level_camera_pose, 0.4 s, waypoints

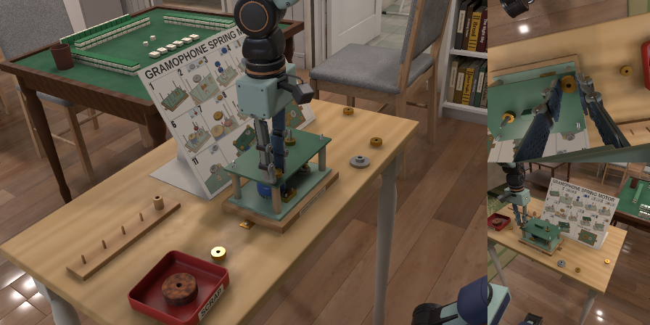R 8 480 749, 1 100 1, -56 1 -83, 25. Camera 611, -5 53 85, 100 10 0
R502620437501600501444501417025

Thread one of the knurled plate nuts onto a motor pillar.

R502622437501600501444501417016
